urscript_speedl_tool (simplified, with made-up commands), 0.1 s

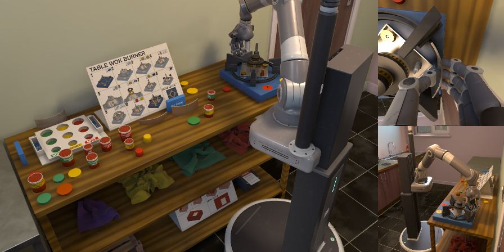R 250 894 1836, -7 99 10, -55 -12 83, 0, tips 0 -11 175, 30 7 177, 0 10 178, -30 7 177. Base. Camera 1010, -2 60 80, 100 4 0

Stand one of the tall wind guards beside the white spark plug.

speedl(in_tool([0.006, -0.008, 0.030, 0.00, 0.00, 0.00]), a=5)
rq_move(255)
set_thumb([0.000, 0.000, 0.000])
set_index([0.000, 0.000, 0.000])
set_middle([0.000, 0.000, 0.000])
set_ring([0.000, 0.000, 0.000])
set_base([0.000, 0.000, 0.00])
